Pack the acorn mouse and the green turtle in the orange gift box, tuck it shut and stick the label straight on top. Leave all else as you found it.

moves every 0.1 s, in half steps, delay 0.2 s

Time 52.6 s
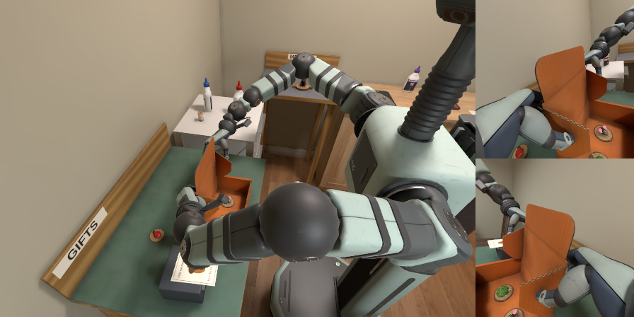C542 R484638399507577436407482467044t511510604i518574605m503560606r490559602e562581467 L476638360532577556573518434046t511493605i517428605m503441605r490440603e520560289

R496500490496518502500t502509500i500495500m500503499 L502500510504480498500t502491500i500505500m500497499
R496500490496516502500t502510499i500494500m500502499 L502500508504484500500t502490500i500506500m500498500
R496500492496516500500t501508499i500495500m500499500r500501500 L502500508504486500500t502491500i500505500m500501500r499500500
R498500494498514500500t502507500i500496500m500496500r500497500 L500500506502486500500t502492500i500505500m500504500r500504500
R498500494498512502500t502507500i500496500m500495500r500496500 L500500506502488500500t501492499i500505499m500505499r500505500
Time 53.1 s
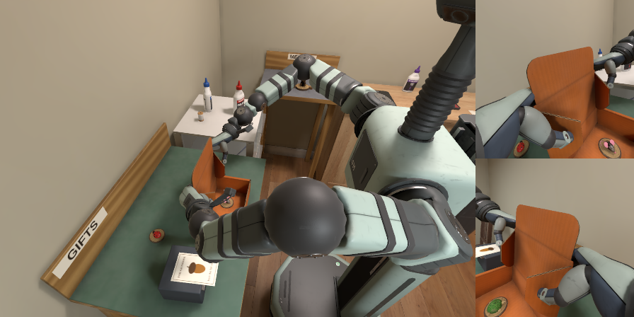C542 R482638397496574433403480483036t511514604i518570605m503557605r490560602e564582469 L475638362523574563583519448039t511489605i517432605m503443605r490441602e521558289

R498500494498510502500t502508499i500496499m500495499r500496500 L500500506502488500500t501491498i500505499m500506499r500505500
R498500494498510500500t502509498i500495499m501494498r500496500 L500500506502490500500t501491498i500505499m500506499r500504500
R498500496498510500500t502509498i500495499m501494498 L500500506502490500500t501491499i500505500r500503500
R498500496498510500500t501509498i500495500r500497500 L500500504502490500500t501491499i500505500m500505499r500503500
R496500496498510502500t501509499i500496500m500495500 L500500502502490500500t501490498i500505499m501505499r500503500
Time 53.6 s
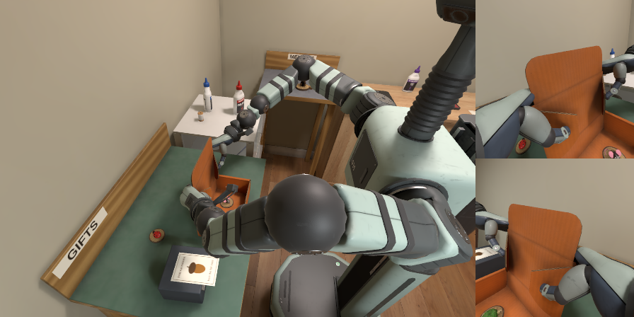C542 R480639395488573432402480496021t512522603i518562605m503551604r490555602e564583469 L474638364515573567589520458022t512480604i517441604m503449605r490447602e521558290

R496500498498510502500t501506499r500498500 L500500502502490500500t501490498i500505499m501507499r500504500
R498498498498510500500t501501500m500496500r500497500 L498502502502490500500t501494499
R498500498498508500500t500501500i500499500m500496499r500496500 L498502502502492500500t500499500i500500501r500503500
R500500498498506500500t500502500m500496499 L500500502500494500500t500499500i500500501m500505499r500503500
Rt501504499i500499500
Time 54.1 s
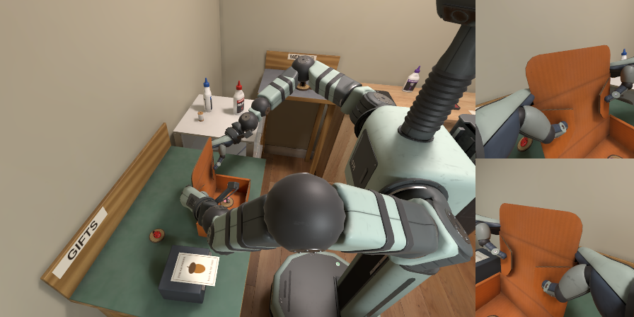C542 R479639395482571432402479504012t512527603i518557604m504547604r490551602e563584468 L473639365509571570592521467009t513472603i517447604m504454604r490452602e521558290

Ri500499500 Lt500497500i500502500r500502500
Rr500499500 Lt500495499r500502500
Ri500499500m500497499 Lt500493498i500503499m500504499
Rt500503500 Lt500492498i500503499
Lt500491497i500504499m500505498
R500500500m500496499r500499500 Lt501489497m500506497
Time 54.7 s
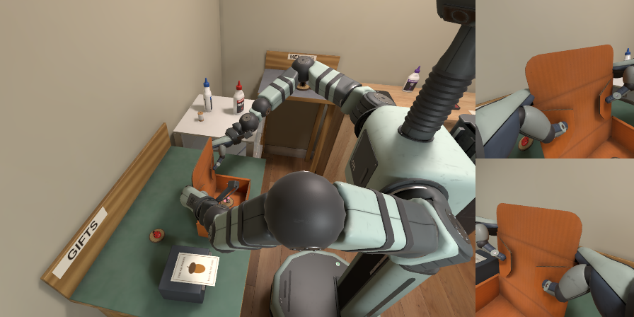C542 R479639395480571432402479507010t512528603i518556604m503545604r490548602e563584468 L473639365507571570593521469007t513473603i517449604m504457605r490456602e521558291

R498502500t501503500i500499500 Lt501488496i500503499m500507497
Rm500496499r500499500 Li500503499m501507496
Rt500504499i500498500m500496499r500499500 Lt500489497i500504499m501509496r500502500
Rt500506498 Lt500492498i500502500
Rt500508497i500497499m501495498 L502500500t500490497i500503499r500502500
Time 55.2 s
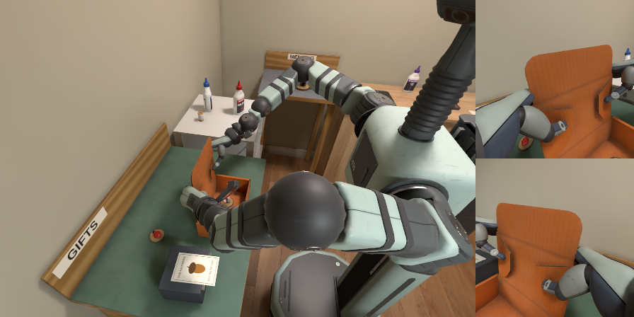C542 R478639395480571432402479507008t513528604i518555604m503544605r490547602e563584468 L473639365507571570593521469004t513471603i517452603m503457605r490456602e521558291

Rt500506498m501496498 Lt500493498i500502499m501506497
R504500498502494500500t500501500i500501500m500499499 L504500498500502500500t500498499i500500499m501501499r500499500
R508498498502488500500t500499501m499500500r500501500 L506500498500506500500t500500499i500499500m500499500
R508498500502488500500t500498500i500503501m499501500 L506500498498508500500t500501500m500499500r500498500
R508498500502490500500i500503501r500502500 L506498496498510500500i500499500m500499500r500498500
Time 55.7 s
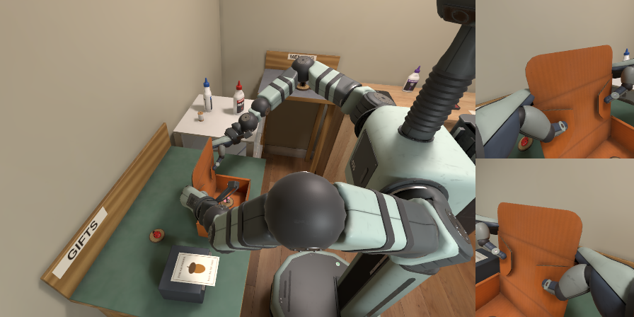C542 R479639395481571432402479505007t513529603i518552604m503544605r490546602e563584468 L473639365508571570593521468005t512472604i518452603m502457605r490458602e521558291

R508498502504490500500t500499499m500500499r500502500 L506496494498510500500t500501500i500498500r500498500
R508496502504490500500t499497500i500504500m501502499r500504500 L506496494498510502500t500503500i500496500m500497499r500496500
R508496502502490500500t499493500i500508500m500508499r500509500 L506496492498510502500t500507500i500491501m500490499r500492500
R506496504502490500500t499488500i500511500m501513498r500514500 L506496492498510500500t500511500i500485501m500483498r500488500
R506496504502488500500t500485500i500513501m501517498r500516500 L504496492498512500500t500514500i500481501m502481499r500486500
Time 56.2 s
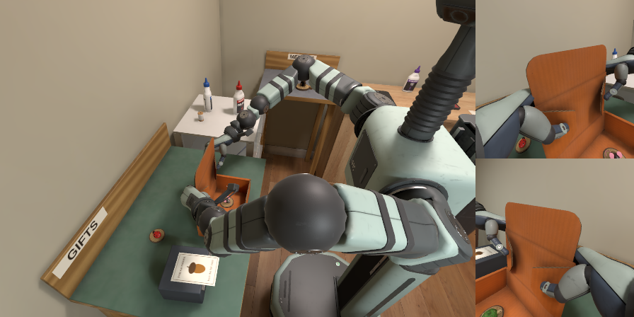C542 R481639395489573433402479494018t513523604i518557605m503549606r490550602e563583468 L475639364514573567589520459014t513477604i518447604m502452606r490454602e521558290

R506498504502488498500t500483499i500513500m501518499 L504498492498512500500t500517499i500485500m501486500r500484500
R506498506502488498500t501482499i500512500m500514501r500513500 L504500492498512500500t500518499i500490500m501490501r500487501
R508498506504486500500t501482498i500511500m500511501r500512500 L504498492498512502500t500517498i500492500m500491501r500486500
R506498508504484500500t500493500i500509500m500508501r500511500 L502496492498512502500t500508500i500491500m500490500r500487500
R506496508504484500500t500501501i500505500 L502496490496514500500t500501501i500494500r500490500
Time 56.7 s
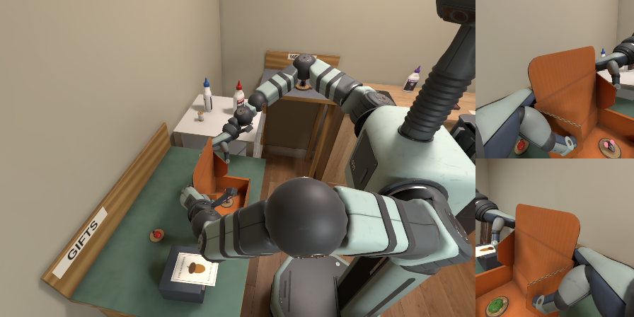C542 R482639397497574433404481482063t513499603i518577605m503573604r490571602e564582468 L476638362522574564584519449060t513500603i518425605m503429605r490432603e521558289

R504498508504482498500i500501500 L500498490496516500500i500498500
R504498508504482498500i500498500 L500498490496518502500t500497501i500501500
R503498512504480500500t500502501i500497500 L499498484496526502500i500502500
R503494518504482500500t500502500i500497500 L495494474494528502500
R501480530502488500500i500498500 L489482466496518500500t500498500
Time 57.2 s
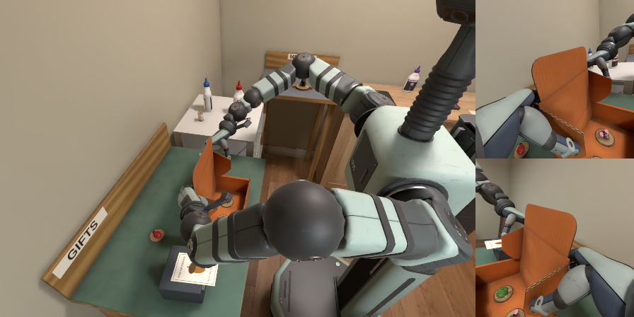C542 R483638399507577436407482468071t513497604i518583605m503579605r490579602e562581467 L476638360529576558577518438072t512504604i518419605m503421605r489420603e521559289

R500466542t500501500 L484466457
R501456558e520490511 L478454445
R503454566e523492513 L477452439
R505462564e520494511 L479462441
R506476552 L482476449
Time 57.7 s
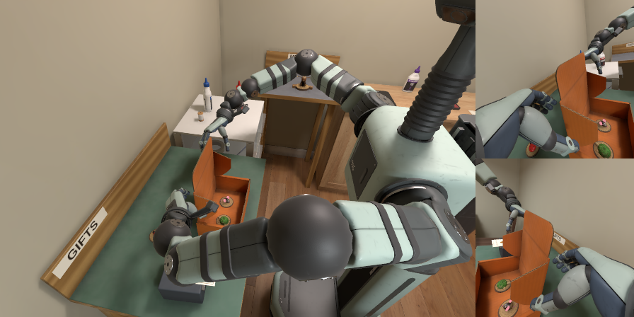C542 R483631411513578438410482459068t513499604i518580605m503579605r490580602e565578468 L471630348536578552568517428068t512501604i518420605m503421605r489420603e522560284

R503488530 L491490470
R502496510 L498498490
hold
hold
hold
